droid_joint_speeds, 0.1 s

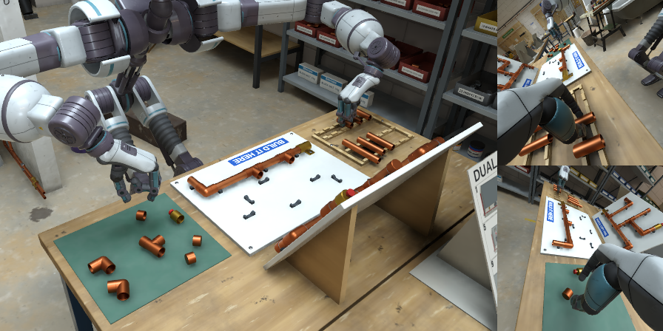R joints 143 81 -104 111 111 -60 -32, 648 -380 886, -2 -2 -100, 53 84 -3, 21, tips 21 29 153, 22 87 155, 9 54 92. L joints 132 76 -100 98 126 -71 -72, 659 417 831, 0 0 -100, -6 100 0, 5, tips 21 -41 153, 24 -77 155, 9 -56 79. Torso joints 272. Base. Camera 1481 -783 1607, -61 55 -57, 65 76 4

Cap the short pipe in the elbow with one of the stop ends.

[-0.12, -0.13, 0.12, -0.23, 0.44, -0.27, -0.91, 0.82, 0.000, 0.000, 0.000, 0.000, 0.000, 0.000, 0.000, 0.000, 0.000, 0.00, 0.00, 0.00, 0.00, 0.00, 0.00, 0.00, 1.00, 0.000, 0.000, 0.000, 0.000, 0.000, 0.000, 0.000, 0.000, 0.000, 0.000, 0.000, 0.000, 0.00]
